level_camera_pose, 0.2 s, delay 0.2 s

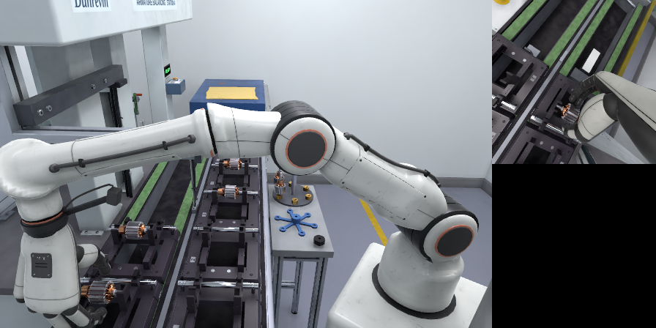R -288 512 462, 7 82 57, -4 57 -82, 59, tips 21 27 177, 34 107 178, 9 107 178, -14 57 94, -30 55 85. Base. Camera 1494, 0 44 90, 100 -1 0
R428628366507582557496557418059t500500500i500500500m500500500r500500500l500500500 B500500500

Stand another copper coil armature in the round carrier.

R428629366507582557496557418027t500508499i499491499m500492499r500500499
